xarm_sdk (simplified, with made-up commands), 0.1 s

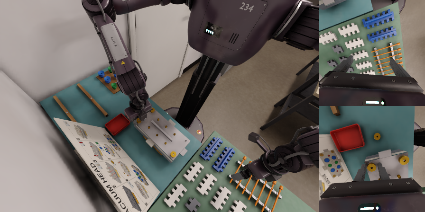R 428 -155 105, 0 0 -100, -93 36 0, 35. L 401 330 182, 0 0 -100, -82 57 0, 110. Base. Camera 690 57 740, -51 -23 -83, -53 84 9
right.set_servo_cartesian([428.4, -155.4, 104.7, 179.9, -0.1, -111.0])
right.set_gripper_position(272)
left.set_servo_cartesian([401.1, 330.2, 182.1, -179.9, -0.1, -124.9])
left.set_gripper_position(850)
base.move(0.0, 0.0, 0.0)

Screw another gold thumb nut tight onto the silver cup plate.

right.set_servo_cartesian([428.8, -154.7, 105.4, 179.9, -0.1, -84.4])
left.set_servo_cartesian([401.2, 330.1, 182.1, -179.9, -0.1, -124.9])
